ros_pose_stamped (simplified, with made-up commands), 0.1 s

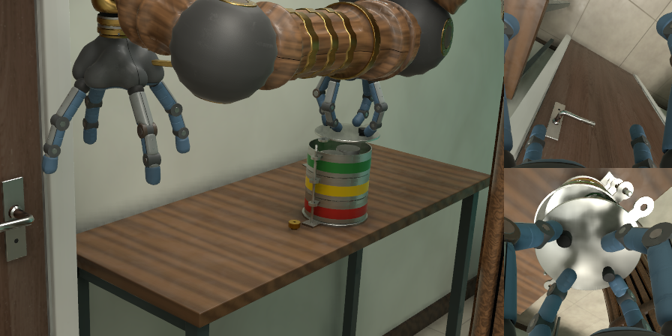R 461 -217 224, 0 0 -100, -100 5 0, 92, tips 0 -55 179, 35 0 174, 0 56 179, -35 0 174. L 414 501 322, 0 0 -100, -96 29 0, 195, tips 0 110 179, 110 0 179, 0 -110 179, -110 0 179. Camera -506 1327 711, 59 -74 -32, -77 -63 4
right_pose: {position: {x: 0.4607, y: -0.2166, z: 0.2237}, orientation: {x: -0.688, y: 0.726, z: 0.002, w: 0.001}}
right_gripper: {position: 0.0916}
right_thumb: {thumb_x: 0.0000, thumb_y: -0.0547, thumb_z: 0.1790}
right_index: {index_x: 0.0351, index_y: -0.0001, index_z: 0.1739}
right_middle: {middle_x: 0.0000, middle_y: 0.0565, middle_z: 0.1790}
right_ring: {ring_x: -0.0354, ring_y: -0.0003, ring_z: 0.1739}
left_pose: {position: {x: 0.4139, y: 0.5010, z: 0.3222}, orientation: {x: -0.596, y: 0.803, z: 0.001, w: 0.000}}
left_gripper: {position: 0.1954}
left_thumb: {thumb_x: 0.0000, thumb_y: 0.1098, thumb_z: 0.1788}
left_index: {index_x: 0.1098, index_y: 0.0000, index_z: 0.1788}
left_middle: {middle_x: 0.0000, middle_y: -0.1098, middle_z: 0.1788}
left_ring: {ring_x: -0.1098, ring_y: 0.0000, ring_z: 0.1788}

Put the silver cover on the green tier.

right_pose: {position: {x: 0.4642, y: -0.2164, z: 0.2228}, orientation: {x: -0.688, y: 0.726, z: 0.002, w: 0.001}}
right_gripper: {position: 0.0769}
right_thumb: {thumb_x: 0.0000, thumb_y: -0.0383, thumb_z: 0.1745}
right_index: {index_x: 0.0335, index_y: -0.0001, index_z: 0.1735}
right_middle: {middle_x: 0.0000, middle_y: 0.0310, middle_z: 0.1720}
right_ring: {ring_x: -0.0337, ring_y: -0.0003, ring_z: 0.1735}
left_pose: {position: {x: 0.4138, y: 0.5010, z: 0.3221}, orientation: {x: -0.596, y: 0.803, z: 0.001, w: 0.000}}
left_index: {index_x: 0.1099, index_y: 0.0000, index_z: 0.1788}
left_ring: {ring_x: -0.1099, ring_y: 0.0000, ring_z: 0.1788}
